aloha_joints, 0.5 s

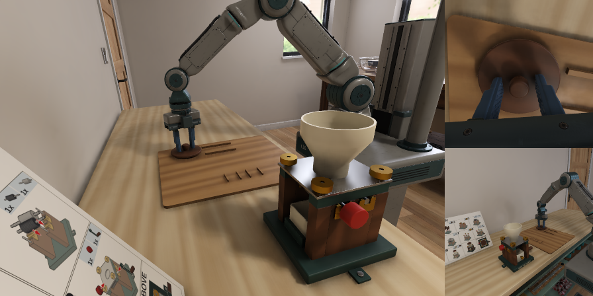R joints 9 38 -3 92 2 50 -119, 609 -100 35, 0 0 -100, -96 -30 -1, 40. Torso joints 490. Base. Camera 667 673 342, -22 -90 -39, -96 26 -6
[0.151, 0.670, -0.045, 1.601, 0.041, 0.868, -2.085, 0.36, 0.490, 0.000, 0.000, 0.000]

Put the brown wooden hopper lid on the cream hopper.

[0.150, 0.671, -0.046, 1.600, 0.042, 0.868, -2.080, 0.08, 0.490, 0.000, 0.000, -0.001]
